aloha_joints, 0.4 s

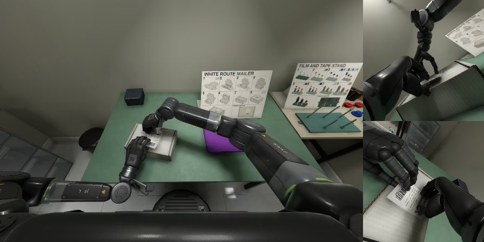R joints 60 5 -76 79 64 -57 -10, 423 153 91, 0 0 -100, 21 98 0, 31, tips 15 22 124, 21 68 124, 4 69 124, -12 71 122, -28 74 109. L joints 35 57 -105 123 -74 -79 117, 350 168 103, 81 -16 -57, -56 11 -82, 23, tips 15 -25 124, 21 -63 125, 4 -63 125, -13 -64 121, -27 -65 109. Torso joints 359. Base. Head 0 52. Camera 68 0 644, 62 0 -79, 0 -100 0
[0.614, 0.997, -1.834, 2.150, -1.284, -1.374, 2.037, 0.24, 0.015, -0.025, 0.124, 0.021, -0.063, 0.125, 0.004, -0.063, 0.125, -0.013, -0.064, 0.121, -0.027, -0.065, 0.109, 1.042, 0.079, -1.332, 1.384, 1.111, -1.002, -0.172, 0.32, 0.015, 0.022, 0.124, 0.021, 0.068, 0.124, 0.004, 0.069, 0.124, -0.012, 0.071, 0.122, -0.028, 0.074, 0.109, 0.359, 0.000, 0.000, 0.000, -0.001, 0.900]

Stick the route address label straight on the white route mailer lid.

[0.557, 1.040, -1.861, 2.211, -1.353, -1.416, 2.021, 0.26, 0.015, -0.024, 0.124, 0.021, -0.063, 0.125, 0.004, -0.063, 0.125, -0.013, -0.064, 0.121, -0.027, -0.066, 0.109, 1.022, 0.084, -1.338, 1.373, 1.106, -0.979, -0.186, 0.16, 0.015, 0.030, 0.123, 0.021, 0.068, 0.124, 0.004, 0.070, 0.125, -0.012, 0.071, 0.122, -0.028, 0.074, 0.109, 0.358, 0.000, 0.000, 0.000, 0.001, 0.899]
